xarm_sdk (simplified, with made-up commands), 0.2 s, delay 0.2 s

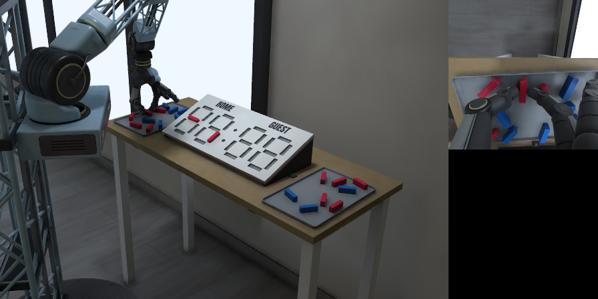R 275 663 33, 3 2 -100, 83 55 4, 15, tips 0 -21 176, 30 121 160, 0 17 179, -30 124 157. Base. Camera 331 -1405 822, 11 90 -43, 99 -12 1
arm.set_servo_cartesian([274.7, 662.7, 32.8, 177.9, -0.2, 123.7])
arm.set_gripper_position(82)
arm.move_thumb(0.0, -21.1, 175.8)
arm.move_index(30.3, 121.0, 160.3)
arm.move_middle(0.0, 16.9, 178.5)
arm.move_ring(-30.3, 124.3, 156.8)
base.move(0.0, 0.0, 0.0)

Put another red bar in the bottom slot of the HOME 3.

arm.set_servo_cartesian([276.0, 660.1, 37.6, 177.9, -0.2, 123.7])
arm.set_gripper_position(0)
arm.move_thumb(0.0, -17.2, 175.1)
arm.move_index(30.3, 123.0, 158.4)
arm.move_middle(0.0, 9.1, 176.1)
arm.move_ring(-30.3, 121.3, 159.8)
